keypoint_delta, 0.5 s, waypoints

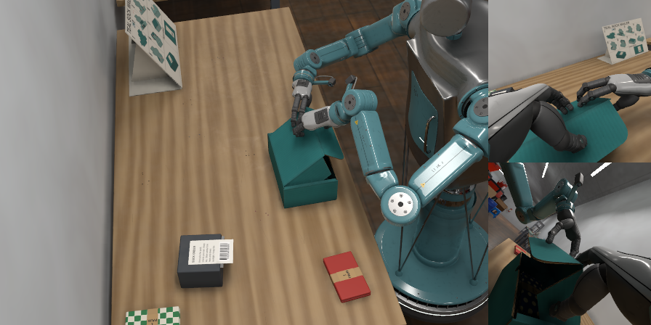R 81 1203 1354, -19 72 -67, -17 -70 -70, 72, tips 15 3 124, 21 89 126, 4 90 125. L 119 1163 1287, 1 87 50, 99 -7 10, 55, tips 15 -12 124, 21 -80 125, 4 -84 125. Base. Camera 2119, -5 71 71, 100 7 0

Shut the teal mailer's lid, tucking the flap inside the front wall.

R500499500499498496501504503t500502500i500498500m500500500 L539525504397517486426459491t500494500i500505500m500503500 B500500500
